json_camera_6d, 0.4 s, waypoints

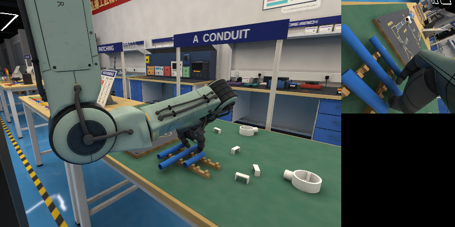R 84 122 696, 24 81 54, -73 -22 65, 17, tips 20 32 148, 20 82 149, 8 52 89, -13 48 79. Camera 337, -1 -96 -27
{"arm": {"position": [0.084, 0.122, 0.696], "rotation": [-0.639, 0.547, -0.540, -0.731, -0.215, 0.647], "gripper": 0.017, "thumb": [0.020, 0.032, 0.148], "index": [0.020, 0.082, 0.149], "middle": [0.008, 0.052, 0.089], "ring": [-0.013, 0.048, 0.079]}}

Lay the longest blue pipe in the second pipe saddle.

{"arm": {"position": [0.084, 0.123, 0.696], "rotation": [-0.639, 0.548, -0.540, -0.731, -0.215, 0.648], "gripper": 0.015, "thumb": [0.019, 0.034, 0.149], "index": [0.020, 0.080, 0.150], "middle": [0.008, 0.052, 0.089], "ring": [-0.013, 0.048, 0.079]}}
